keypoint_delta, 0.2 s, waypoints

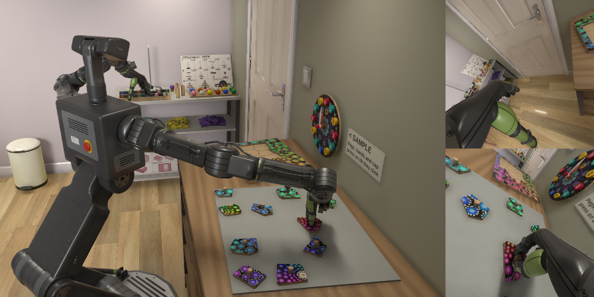R 287 717 1071, 0 100 0, 17 0 99, 8, tips 15 35 124, 24 58 125, 6 59 125, -10 40 66, -21 39 60. L -393 513 1798, 0 100 0, -64 0 -77, 96, tips 15 12 123, 21 -106 124, 4 -106 125, -13 -107 122, -28 -104 102. Base. Camera 748, 0 40 92, 100 0 0

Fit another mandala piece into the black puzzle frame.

R499498500503501508500501492t500505498i500497499m500501500r500500497l500500497 L500500500500500500500500500 B500500500
